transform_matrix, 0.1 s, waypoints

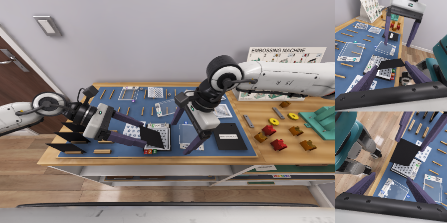R 346 -47 977, -7 28 -96, 95 31 2, 114. L 354 101 981, 1 -78 -63, -91 -26 32, 99. Base. Head 0 50. Camera 147 0 1358, 64 0 -77, 0 -100 0
right matrix: -0.307 0.949 -0.072 0.346 0.908 0.315 0.277 -0.047 0.286 0.020 -0.958 0.977; gripper: 0.114
left matrix: 0.413 -0.911 0.007 0.354 -0.568 -0.264 -0.780 0.101 0.712 0.318 -0.626 0.981; gripper: 0.099
base: 0.000 0.000 0.000
head: -0.001 0.874

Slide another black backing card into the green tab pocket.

right matrix: -0.225 0.973 -0.053 0.340 0.927 0.230 0.296 -0.052 0.300 0.018 -0.954 0.979
left matrix: 0.351 -0.936 0.007 0.348 -0.543 -0.210 -0.813 0.089 0.763 0.282 -0.582 0.982; gripper: 0.095
head: 0.002 0.873
